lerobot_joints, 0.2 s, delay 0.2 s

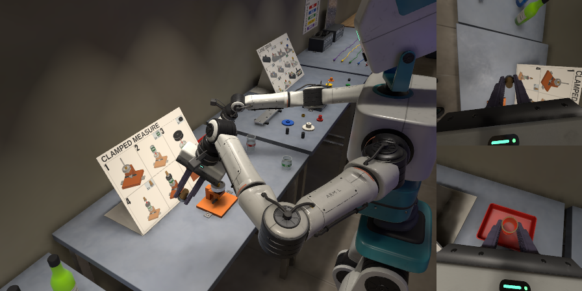R joints 69 13 -66 39 -131 53 23, 765 -184 43, 56 4 -83, 8 -100 0, 41. L joints 82 66 -71 110 -112 86 140, 538 356 213, 46 10 -88, 88 11 47, 24. Torso joints 389. Base. Camera 64 990 871, 41 -74 -53, -88 -47 -3
{"right_j1.pos": 68.7, "right_j2.pos": 13.0, "right_j3.pos": -65.7, "right_j4.pos": 39.2, "right_j5.pos": -130.6, "right_j6.pos": 53.5, "right_j7.pos": 23.0, "right_grip.pos": 32, "left_j1.pos": 81.8, "left_j2.pos": 66.0, "left_j3.pos": -71.0, "left_j4.pos": 109.9, "left_j5.pos": -112.3, "left_j6.pos": 85.9, "left_j7.pos": 139.8, "left_grip.pos": 19, "t1.pos": 389.0, "forward.pos": 0.0, "left.pos": 0.0, "turn_left.pos": 0.0}

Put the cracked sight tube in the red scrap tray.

{"right_j1.pos": 68.3, "right_j2.pos": 12.4, "right_j3.pos": -65.8, "right_j4.pos": 37.9, "right_j5.pos": -130.7, "right_j6.pos": 52.4, "right_j7.pos": 22.8, "right_grip.pos": 28, "left_j1.pos": 81.8, "left_j2.pos": 66.0, "left_j3.pos": -71.0, "left_j4.pos": 109.9, "left_j5.pos": -112.2, "left_j6.pos": 85.9, "left_j7.pos": 139.8, "left_grip.pos": 0, "t1.pos": 389.0, "forward.pos": -0.3, "left.pos": 0.0, "turn_left.pos": 0.0}
